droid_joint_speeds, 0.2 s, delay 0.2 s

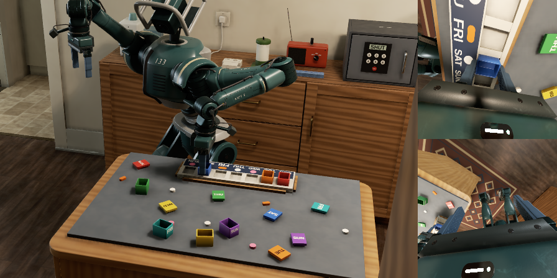R joints 132 4 -100 71 -48 98 -114, 415 31 296, 0 0 -100, 0 -100 0, 110. L joints 62 130 -72 135 100 -74 141, 182 466 50, 0 0 -100, 71 70 0, 46. Torso joints 300. Base. Camera 1060 1808 905, -50 -75 -43, -84 54 3

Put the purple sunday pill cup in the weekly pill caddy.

[0.00, 0.00, 0.00, 0.00, 0.00, 0.00, 0.00, 0.00, 0.01, 0.02, 0.05, 0.00, 0.04, -0.04, -0.01, 0.45, 0.000, 0.000, 0.000, 0.00]
